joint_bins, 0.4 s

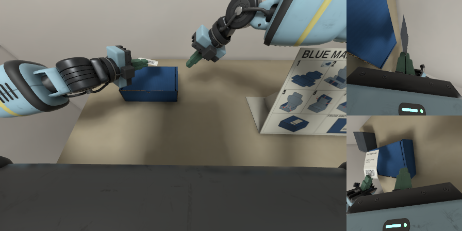R joints 137 30 -107 85 -60 50 46, 612 -60 155, 16 54 -82, 4 -84 -55, 0. L joints 104 55 -78 122 -148 36 143, 585 114 175, 73 -59 -34, 26 -21 94, 0. Torso joints 342. Base. Head 1 60. Camera 203 1 446, 51 1 -86, 1 -100 0

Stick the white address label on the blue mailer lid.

135 112 107 131 109 88 205 4 85 118 157 130 108 139 120 6 128 128 128 128 128 128
